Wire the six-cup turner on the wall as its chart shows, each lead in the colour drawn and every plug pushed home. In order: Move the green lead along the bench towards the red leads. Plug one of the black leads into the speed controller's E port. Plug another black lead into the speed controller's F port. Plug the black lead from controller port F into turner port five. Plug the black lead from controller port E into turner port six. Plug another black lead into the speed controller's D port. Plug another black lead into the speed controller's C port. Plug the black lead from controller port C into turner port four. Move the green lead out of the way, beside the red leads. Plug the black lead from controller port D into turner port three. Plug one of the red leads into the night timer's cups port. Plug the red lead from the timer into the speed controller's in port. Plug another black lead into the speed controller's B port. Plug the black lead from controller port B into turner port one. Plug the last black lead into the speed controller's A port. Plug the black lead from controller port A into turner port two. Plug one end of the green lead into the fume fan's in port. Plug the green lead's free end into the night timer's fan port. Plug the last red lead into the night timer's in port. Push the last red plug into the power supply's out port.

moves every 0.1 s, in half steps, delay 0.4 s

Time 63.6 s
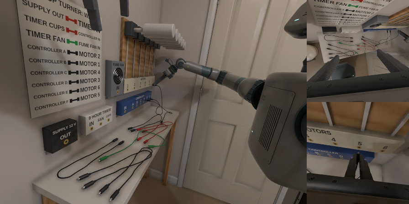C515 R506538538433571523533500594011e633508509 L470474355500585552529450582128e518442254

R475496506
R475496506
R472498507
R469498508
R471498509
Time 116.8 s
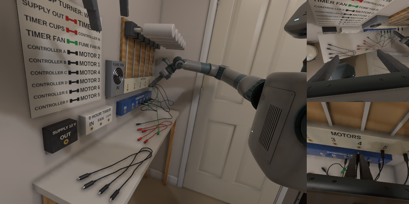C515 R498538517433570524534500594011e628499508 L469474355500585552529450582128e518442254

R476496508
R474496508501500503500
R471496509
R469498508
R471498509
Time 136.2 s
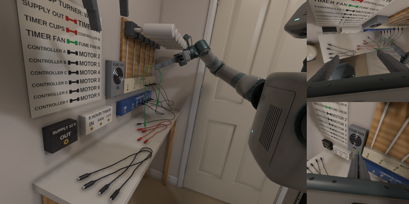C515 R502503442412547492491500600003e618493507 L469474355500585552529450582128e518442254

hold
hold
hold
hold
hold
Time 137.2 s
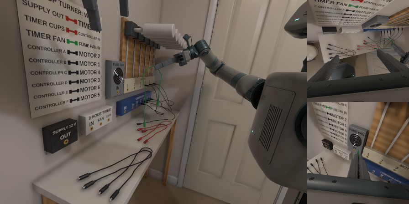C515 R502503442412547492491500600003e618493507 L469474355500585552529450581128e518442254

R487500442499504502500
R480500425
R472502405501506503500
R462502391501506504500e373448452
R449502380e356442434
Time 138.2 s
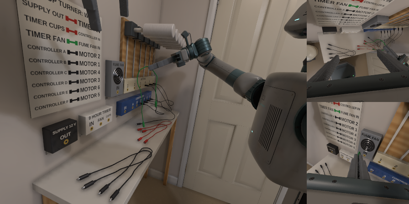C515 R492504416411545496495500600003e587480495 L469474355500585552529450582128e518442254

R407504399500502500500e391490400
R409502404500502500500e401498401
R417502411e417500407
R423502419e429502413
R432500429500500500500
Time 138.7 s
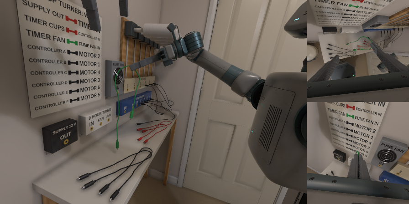C515 R475505394411546498498500600003e564474478 L469474354500585552529450582128e518442254

R439500438
R449500448
R457500455500500500500
R466498465
R475500474500502500500
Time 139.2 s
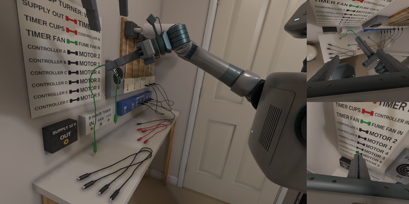C515 R456506375411546499499500600003e544473455 L469474354500585552529450581128e518442254

R486518486499502497500
R496540501e489520496
R503566516498502493500
R509586529499504491500
R511598540500506489500
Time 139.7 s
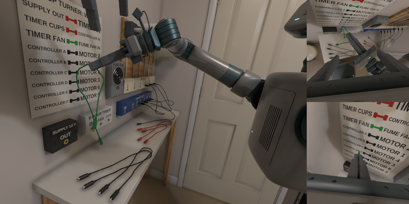C515 R449506368412547500500499600003e539474447 L469474354500585552529450581128e518442254

R515608548500510489500e491558526
R513610552500512489500e493554525
R517610555500512489500
R519608560500514489500
R523604566500514489500
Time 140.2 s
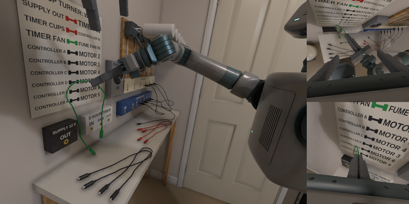C515 R449522372414552502502500600003e537481449 L469474354500585552529450581128e518442254

R528598571500516489500e508552537
R533596575498516487500e512548538
R536592579498518487500e516544540
R537592581498518487500e518548540
R537590581498518489500e519552541
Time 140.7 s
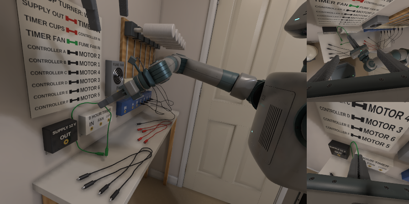C515 R452545384419558510512500599003e536493455 L469474354500585552529450581128e518442254

R537590581496518488500e523550542
R537590581496520488500
R539590582496520488500
R540586584497522490500
R541580587497526490500e526550535
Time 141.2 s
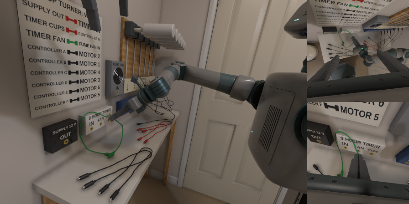C515 R459565400426565518524500597003e540503464 L469474354500585552529450581128e518442254

R541574587496528492500e527542533
R540568584498530493500e524540528
R535558574498526495500e522536523
R532552565499524496500e519532519
R526540552499518497500e517526517
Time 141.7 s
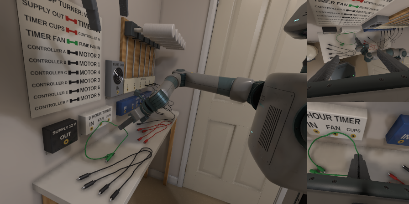C515 R466584418435571527539500592003e546514473 L469474354500585552529450581128e518442254

R521530542499514497500e514520514
R513518524e508512507
R506506513500506500515
R503500503500502500500
hold
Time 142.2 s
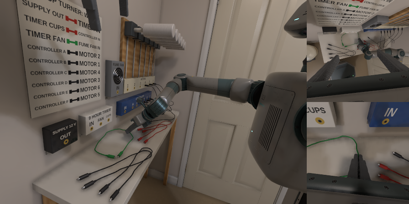C515 R473596432443574537555500584003e550521478 L469474354500585552529450581128e518442254

hold
R504496499
R510478495
R519460490
R522446485
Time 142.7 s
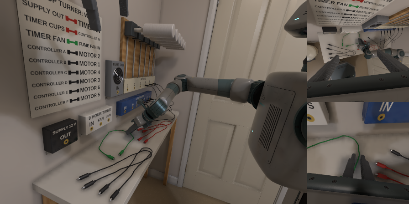C515 R474597434445574538557500582018e552522479 L469474354500585552529450581128e518442254

R525444483
R522450487
R519460490e500472500
R511472493
R508486496
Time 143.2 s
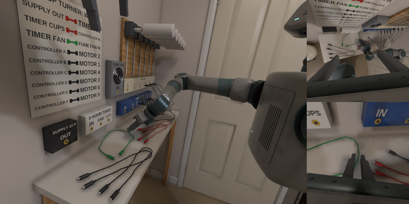C515 R476591433445574538557500582018e552519480 L469474354500585552529450581128e518442254

hold
hold
hold
R506472513500488500508
R510446525500476500500
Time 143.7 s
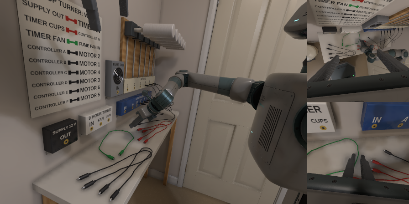C515 R479585431445574538557500582018e552514480 L469474354500585552529450581128e518442254

R516420544501460503500
R520412556501448503500e632448594
R525420573501440503500e661456598
R530434583501438504500e679472593
R535462593499438502500
R537482600499438504500
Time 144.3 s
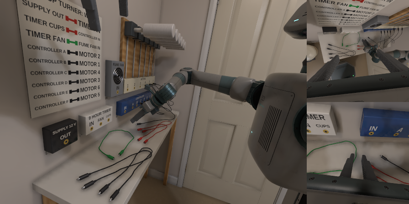C515 R481576435440574530544500590026e560510486 L469474354500585552529450581128e518442254

R534502595499440504500e652510544
R531518585499444504500e622508528
R526530571501450504500e586508516
R521542561501454504500
R520550552501458504500
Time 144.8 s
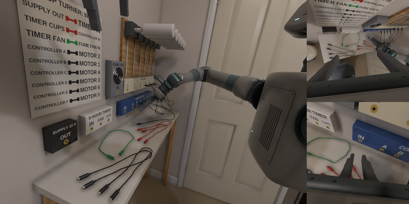C515 R487567454432573501501500600026e595505504 L469474354500585552529450581128e518442254

R519556549499460504500
R517566547499460502500
R514570537499466502500
R511568523501476503500
R507552511501486503500
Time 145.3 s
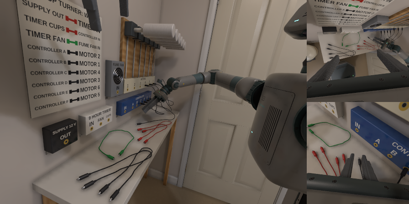C515 R492575468434571476466500594026e615508509 L469474355500585552529450581128e518443254

R503528503
R503510499
hold
hold
hold
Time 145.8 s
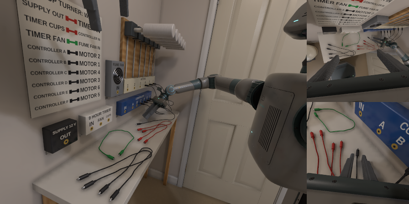C515 R494588475439570464449500586026e617516509 L469474355500585552529450582128e518443254

hold
hold
R499496496
hold
hold
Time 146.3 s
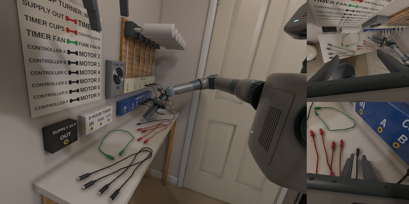C515 R494589475439570464448500586026e616517509 L469474355500585552529450582128e518443254

R501496498
hold
hold
hold
R482506485
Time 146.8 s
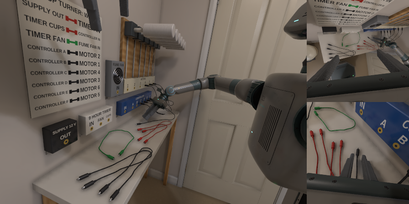C515 R494589475439570464448500586026e616517509 L469474355500585552529450582128e518443254

R463514474
R452526468
R455534471
R473536482500502500500
R487532489e466508494
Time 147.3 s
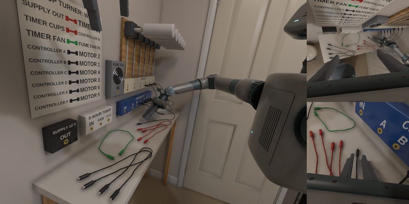C515 R492590474439570464448500586026e616517509 L470474355500585552529450582128e518443254

R498520495
R501508496500500500500
hold
hold
hold
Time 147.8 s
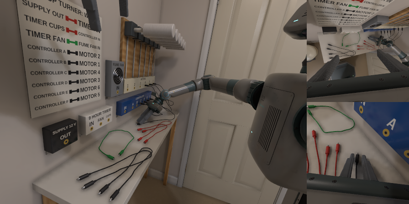C515 R485597470439571464449500586026e606519508 L469474355500585552529450582128e518443254

R503498499500500500474
hold
hold
R501498498
hold
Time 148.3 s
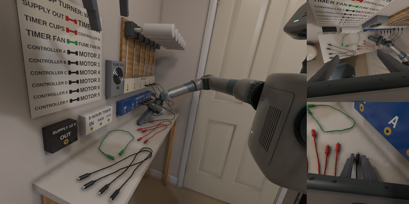C515 R485597470439571464449500586023e605519508 L469474355500585552529450582128e518443254

hold
R508470496500504500500
R515440495500508500500
R530412487500518500500
R546400478500526500500
R559394470500534500500e566464506
R567392462500538500500e572488507
R568390463500542500500e566502506
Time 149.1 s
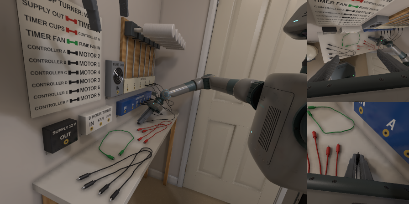C515 R486594470438570465451500587011e606517508 L469474355500585552529450582128e518443254

R566382477500548500500e551488501
R554372502500554500500
R527376548500556500500
R499382591500556500500
R480392620498554499500
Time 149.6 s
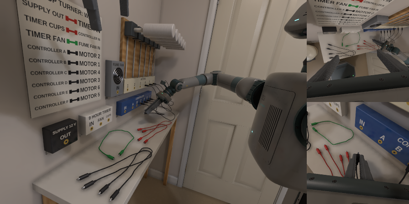C515 R499570463431571482475500597011e623509510 L470474355500585552529450581128e518442254

R471398630500550500500
R464416619500544500500e464462494
R456438601502536501500e456462493
R449470573502524501500e448470492
R447496547502514501500e447488494
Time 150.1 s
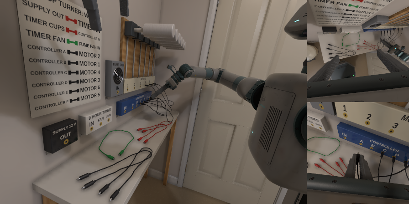C515 R502546478430571509514501599011e625503509 L469474355500585552529450581128e518443254

R462506525
hold
R496500501
hold
hold
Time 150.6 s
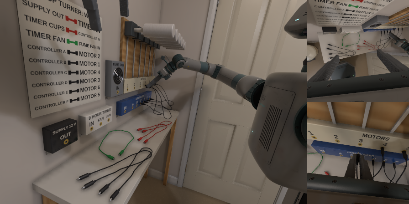C515 R493537495433571523533500594011e618498508 L469474355500585552529450582128e518442254

hold
R499498497
R491498501
R482498504
R477496505
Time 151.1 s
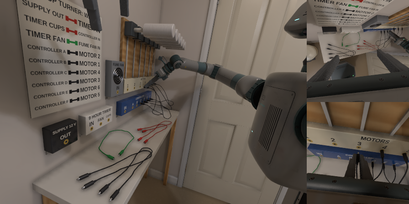C515 R491538496433570524534500594011e616498508 L470474355500585552529450581128e518442254

R476498506
R476498506
R474498508
R471496509
R469496510
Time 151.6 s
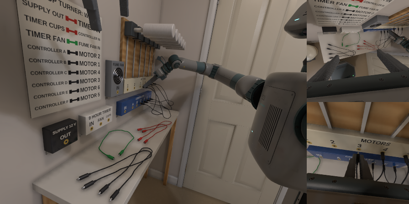C515 R488538497433570524534500594011e613498507 L469474355500585552529450582128e518442254

R471498509
R478498507
R493496502
R505496498
hold
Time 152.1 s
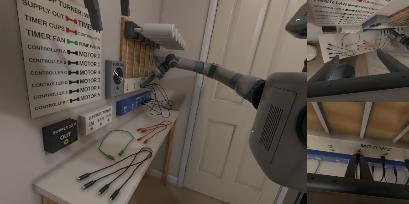C515 R484538498434572524534500594011e609497506 L470474354500585552530450581128e518442254

R506496496
hold
hold
hold
hold
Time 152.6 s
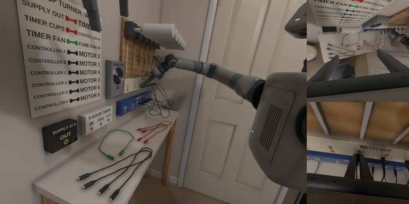C515 R483538499434571524534500594011e609498507 L469474355500585552529450582128e518442254

R501496496
R499498497500500500512
hold
hold
hold
R506494496
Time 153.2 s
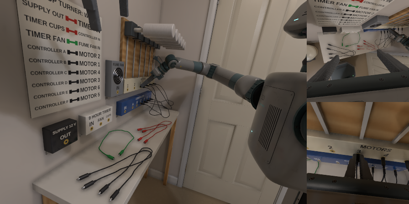C515 R483538499433570524534500594011e610498507 L469474355500585552529450582128e518442254

R530474487500496500500e521488501
R559452477500492500500
R594442463500478500500
R619450447500462500500
R630482434500450500500
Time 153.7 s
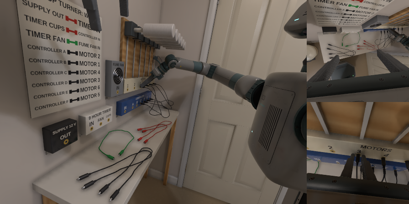C515 R483538498433571524534500594023e609498507 L469474355500585552529450582128e518442254

R628518420501444498503
R602562409499442497500
R572596398499440497500
R545618393498442499500
R530628392498444499500
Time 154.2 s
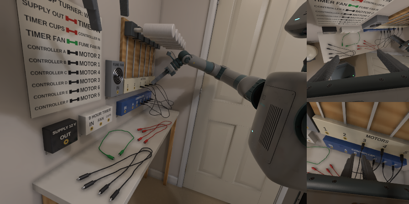C515 R504530489429570510513500599023e628500509 L470474354500585552529450581128e518442254

R514630395498444499500e491518501
R499632402498444499500
R470626417500444500500
R446624432500446500500
R433612449500452500500
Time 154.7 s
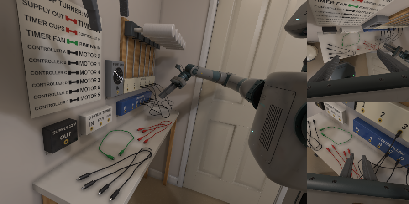C515 R517551468432571481472500596026e643511509 L469474355500585552529450582128e518442254

R434600464500462500500
R451586476499474502500
R471570485499484502500
R488546492
hold
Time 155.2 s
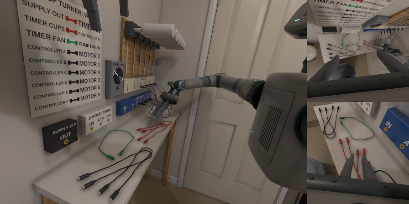C515 R508577453445571456438500579026e627513510 L469474355500585552529450582128e518442254

hold
hold
hold
R483506483
R466514469
